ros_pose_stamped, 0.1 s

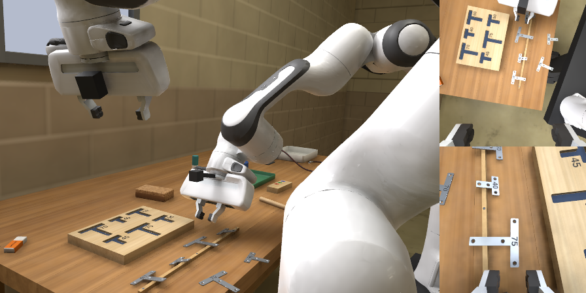R 504 92 57, -11 56 -82, 99 10 -6, 26. L 448 375 324, 10 -37 -92, -93 -37 5, 80. Camera -89 712 379, 66 -73 -17, -74 -68 5
right_pose: {position: {x: 0.5044, y: 0.0916, z: 0.0568}, orientation: {x: -0.645, y: -0.702, z: -0.180, w: 0.242}}
right_gripper: {position: 0.0263}
left_pose: {position: {x: 0.4479, y: 0.3745, z: 0.3244}, orientation: {x: 0.814, y: -0.547, z: 0.147, w: 0.130}}
left_gripper: {position: 0.0800}

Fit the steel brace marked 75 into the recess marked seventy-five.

right_pose: {position: {x: 0.5038, y: 0.0966, z: 0.0538}, orientation: {x: -0.645, y: -0.702, z: -0.180, w: 0.242}}
left_pose: {position: {x: 0.4479, y: 0.3744, z: 0.3244}, orientation: {x: 0.814, y: -0.547, z: 0.147, w: 0.130}}
